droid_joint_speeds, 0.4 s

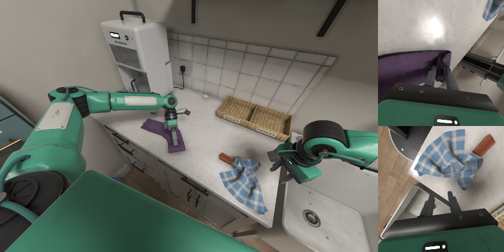R joints 103 51 -106 131 -89 79 -49, 429 -194 123, 1 1 -100, 79 61 1, 35. L joints 81 54 -100 97 122 -84 -19, 476 248 34, -53 -37 -76, -63 -43 65, 24. Torso joints 699. Base. Head 22 46. Camera 130 31 576, 64 26 -72, 37 -93 0

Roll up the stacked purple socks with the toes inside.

[0.00, 0.00, 0.00, 0.00, 0.00, 0.00, 0.00, 0.68, 0.34, 0.13, -0.03, 0.66, -0.81, 0.18, 0.68, 0.71, 0.000, 0.000, 0.000, 0.000, 0.00, 0.00]
